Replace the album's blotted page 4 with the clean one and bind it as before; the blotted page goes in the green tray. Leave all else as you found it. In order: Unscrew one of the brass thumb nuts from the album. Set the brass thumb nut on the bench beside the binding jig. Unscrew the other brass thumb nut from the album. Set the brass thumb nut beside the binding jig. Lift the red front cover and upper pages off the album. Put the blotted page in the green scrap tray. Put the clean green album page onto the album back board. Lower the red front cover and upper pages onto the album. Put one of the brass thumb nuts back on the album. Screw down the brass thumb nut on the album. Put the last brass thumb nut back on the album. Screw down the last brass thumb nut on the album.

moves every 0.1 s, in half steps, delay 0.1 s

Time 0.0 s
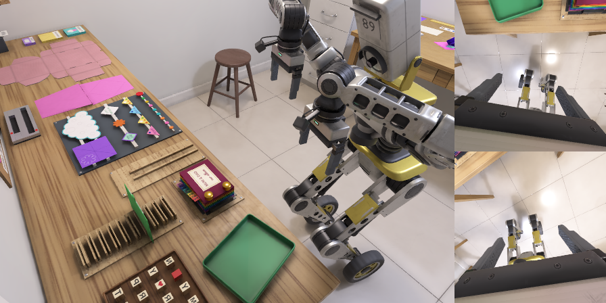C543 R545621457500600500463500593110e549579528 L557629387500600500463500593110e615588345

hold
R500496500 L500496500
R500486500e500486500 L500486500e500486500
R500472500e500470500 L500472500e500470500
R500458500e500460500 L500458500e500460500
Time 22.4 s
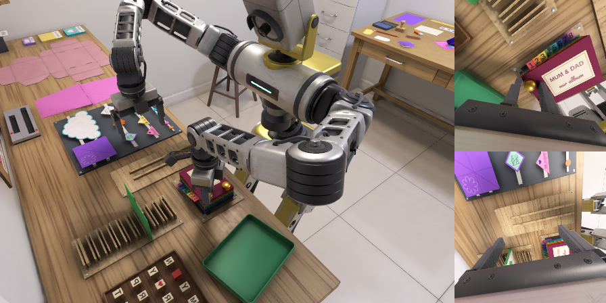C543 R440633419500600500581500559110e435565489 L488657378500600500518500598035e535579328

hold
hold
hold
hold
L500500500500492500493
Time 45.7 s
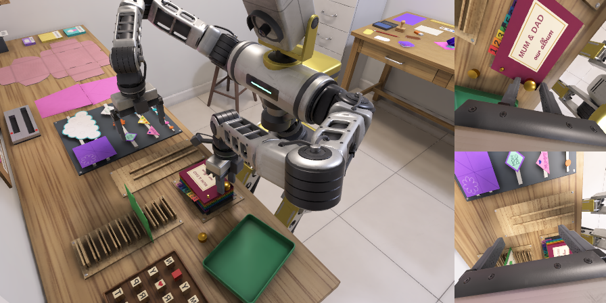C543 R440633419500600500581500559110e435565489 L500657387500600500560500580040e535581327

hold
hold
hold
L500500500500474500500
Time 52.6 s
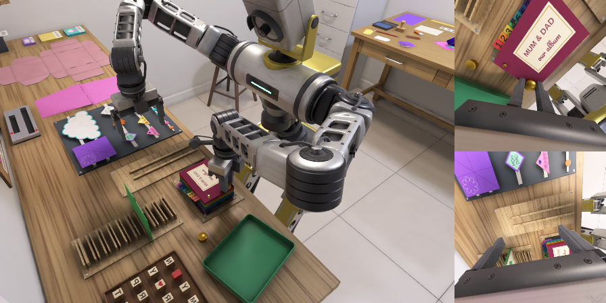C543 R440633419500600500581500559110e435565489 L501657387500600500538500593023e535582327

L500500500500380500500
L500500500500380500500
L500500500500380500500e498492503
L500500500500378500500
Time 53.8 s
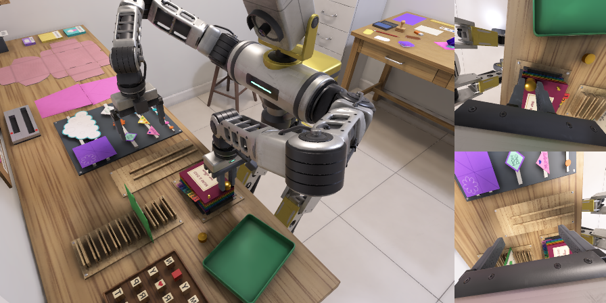C543 R440633419500600500581500559110e435565489 L501657387500600500418500443023e534576329

L500500500500378500500
L500500500500380500500e498486506
L500500500500380500500
L500500500500380500500
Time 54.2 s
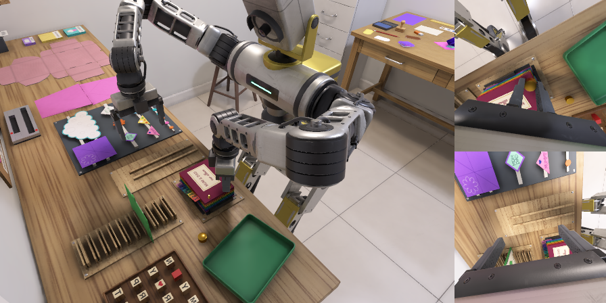C543 R440632418500600500581500559110e435565489 L501657387500600500505500400023e534573330

L500500500500380500500e500482510
L500500500500380500500
L500500500500378500500
L500500500500378500500
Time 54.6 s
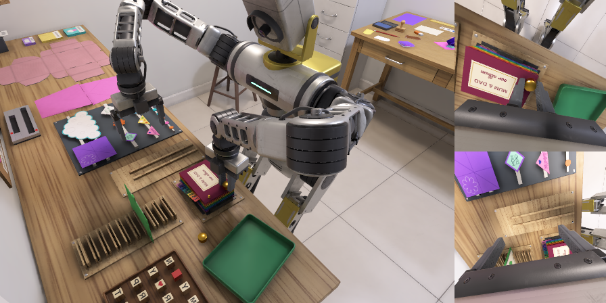C543 R440633419500600500581500559110e435565489 L501657387500600500581500441023e534569332

L499500502500388500500
L499500502500430500500
L500500500500474500512
L500500500
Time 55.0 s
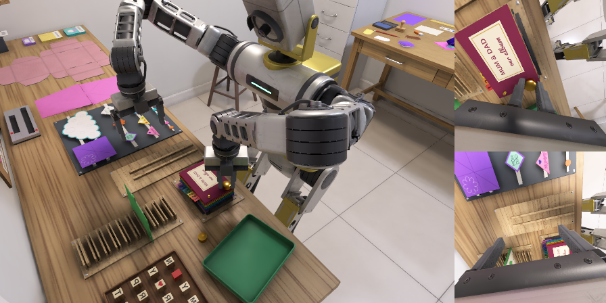C543 R440633418500600500581500559110e435565489 L501657387500600500600500502025e534567333

hold
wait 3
L500500500500550500500e500498500
L500500500500600500500
L500500500500618500500
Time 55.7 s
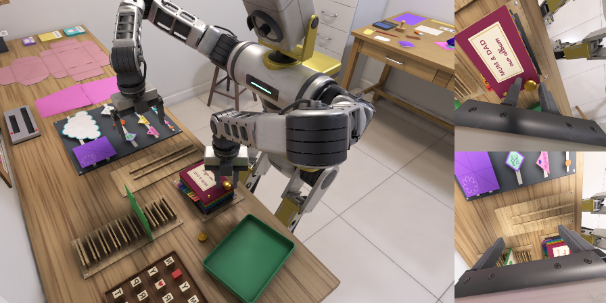C543 R440633418500600500581500559110e435565489 L501657387500600500599500489035e534567334

L500500500500620500500
L500500500500620500500
L500500500500620500500e500512493
L499500502500620500500
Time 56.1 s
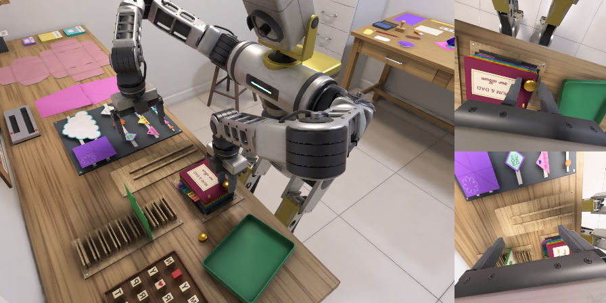C543 R440633419500600500581500559110e435565489 L501657387500600500554500416035e534571331

L500500500500620500500
L500500500500620500500
L500500500500620500500e501510496
L500500500500620500500
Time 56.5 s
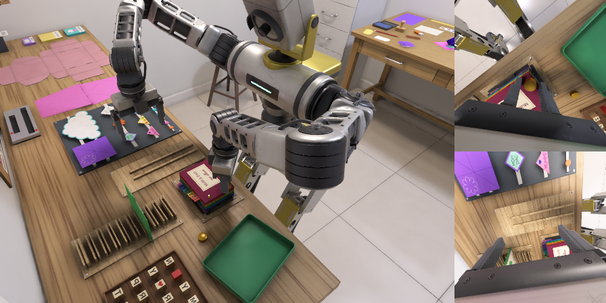C543 R440633419500600500581500559110e435565489 L501657387500600500479500402035e534574330

L500500500500622500500
L500500500500622500500e501508496
L500500500500620500500
L500500500500620500500
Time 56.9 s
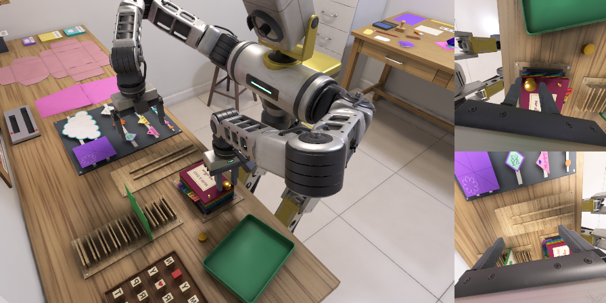C543 R440633419500600500581500559110e435565489 L501657387500600500410500456035e534576329

L500502500500620500500e501510496
L500500500500620500500
L500500500500620500500
L500500500500620500500e501506498
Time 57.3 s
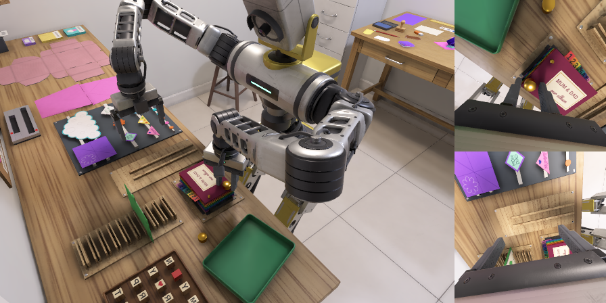C543 R440633419500600500581500559110e435565489 L501657387500600500414500552035e535578328

L500500500500620500500
L499500502500622500500
L500500500500622500500
L500500500498620499500e498502499
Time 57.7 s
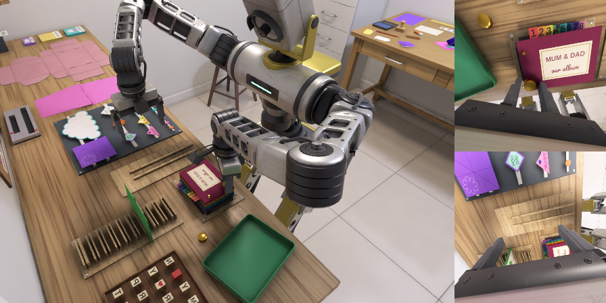C543 R440633419500600500581500559110e435565489 L501657387500600500487500599035e535580327

L500500500500612500500
L500500500500570500500
L500500500500526500482
hold
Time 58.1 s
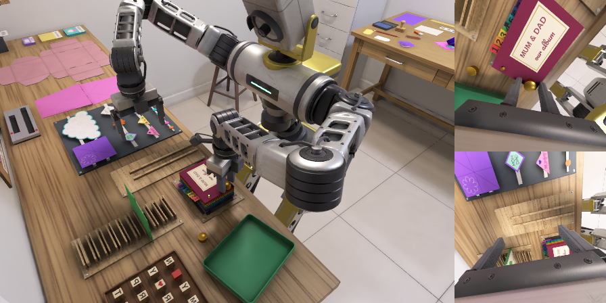C543 R440633419500600500581500559110e435565489 L501657387500600500558500582035e535582327

hold
hold
L500500500500490500500
L500500500500450500493
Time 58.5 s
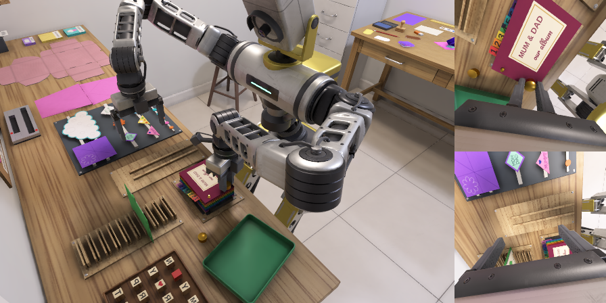C543 R440633418500600500581500559110e435565489 L501657387500600500560500580023e535582327

L500500500500406500504e499488504
L500500500500384500500
L500500500500380500500
L500500500500380500500
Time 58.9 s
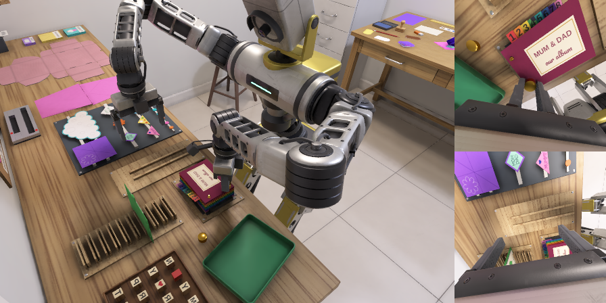C543 R440633419500600500581500559110e435565489 L501657387500600500506500600023e535580327

L500500503500380500500e498490503
L500500503500378500500
L500500503500378500500
L500500503500380500500e499486504
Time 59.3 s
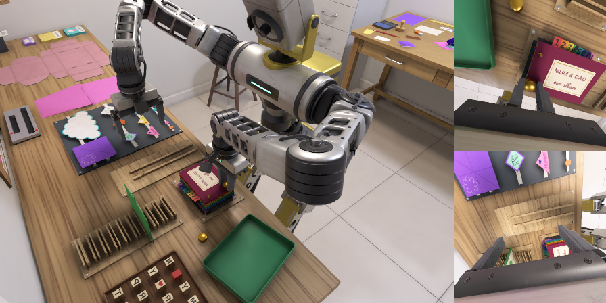C543 R440633418500600500581500559110e435565489 L501657387500600500433500575023e535579328

L500500503500380500500
L500500503502380501500
L499500502502380501500e499490504
L499500502502380501500
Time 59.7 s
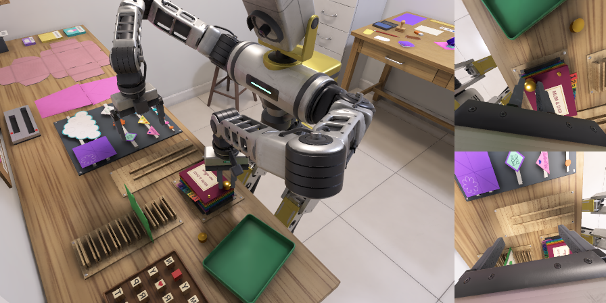C543 R440633418500600500581500559110e435565489 L501657387500600499401500483023e535577329

L499500502500380500500
L498500503500380500500e498486506
L498500503502378501500
L499500502502378501500
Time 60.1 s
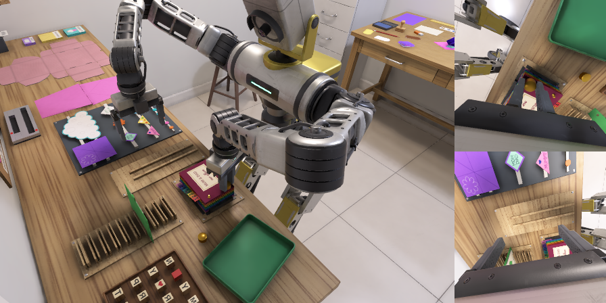C543 R440633418500600500581500559110e435565489 L501657387501600500442500419023e534574330

L499500502502380501500e498482509
L499500502500380500500
L499500502500380500500
L497500500500380500500
